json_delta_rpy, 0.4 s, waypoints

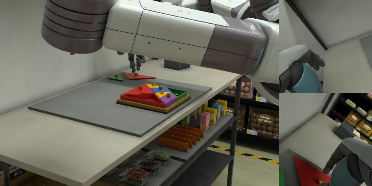R 623 -911 64, 0 0 -100, -37 -93 0, 13, tips 21 34 153, 23 81 155, 9 54 93. L 597 -63 325, 0 0 -100, -100 0 0, 119, tips 22 14 152, 30 -130 154, 6 -130 154. Camera 280 1070 549, 15 -94 -30, -99 -17 2

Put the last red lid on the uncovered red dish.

{"right": {"position": {"x": -1.0, "y": 0.1, "z": -20.5}, "rotation": {"roll": 0.3, "pitch": -0.3, "yaw": 0.1}, "thumb": {"thumb_x": 0.1, "thumb_y": -0.2, "thumb_z": 0.0}, "index": {"index_x": -0.1, "index_y": 0.0, "index_z": 0.0}, "middle": {"middle_x": 0.0, "middle_y": 0.0, "middle_z": 0.1}}, "left": {"position": {"x": -0.3, "y": -0.3, "z": 0.3}, "rotation": {"roll": 0.0, "pitch": -0.2, "yaw": 0.0}}}
